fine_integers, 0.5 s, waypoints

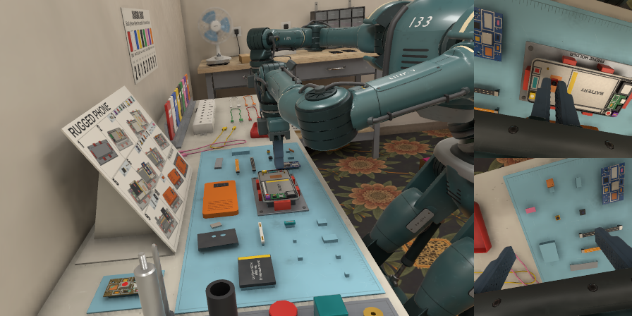R 401 -286 133, 0 0 -100, 0 100 0, 110. L 396 -49 63, -1 1 -100, 0 100 1, 8. Base. Camera 497 817 408, 0 -94 -35, -100 3 -9
40092,-28645,13317,0,-31415,13,11000,39593,-4913,6258,-66,-31363,-139,849,0,0,0

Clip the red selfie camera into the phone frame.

40092,-28636,13317,0,-31415,0,11000,39427,-7451,5125,-85,-31396,-50,800,-21,-3,-1
